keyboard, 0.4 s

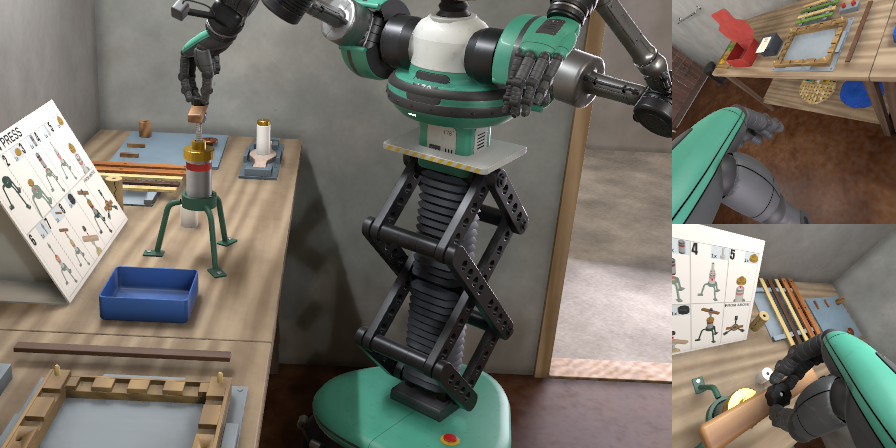R -242 343 1561, -1 100 -1, -63 0 78, 19, tips 11 29 124, 25 61 126, 6 65 126, -10 42 56, -22 42 51. L 322 274 1325, 0 100 0, 65 0 76, 96, tips 15 12 123, 21 -106 124, 4 -106 125, -13 -107 122, -28 -104 102. Base. Camera 1472, 2 35 94, 100 -5 0

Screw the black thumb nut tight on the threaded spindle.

R> z7 thumb 0 -5 0 index 0 6 0 middle 1 5 0
